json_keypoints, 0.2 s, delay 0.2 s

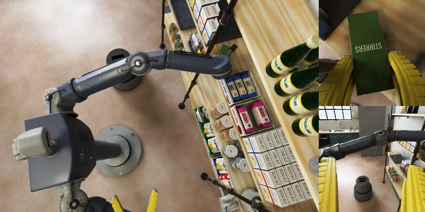R 337 -231 285, 11 99 -7, 99 -11 -10, 110. L 888 252 46, 42 40 -82, 71 -70 2, 58. Camera 454 -116 992, 5 22 -97, 97 -24 0
{"right": {"points": [324.5, -350.4, 293.2, 273.1, -224.0, 291.7, 401.7, -238.8, 278.5]}, "left": {"points": [838.5, 203.3, 144.2, 916.5, 224.0, 47.1, 860.5, 279.0, 45.6]}}

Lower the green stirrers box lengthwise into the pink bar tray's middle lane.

{"right": {"points": [324.2, -350.0, 293.4, 272.8, -223.5, 291.8, 401.4, -238.4, 278.6]}, "left": {"points": [815.6, 204.0, 180.0, 888.1, 215.7, 80.1, 848.0, 263.8, 76.3]}}
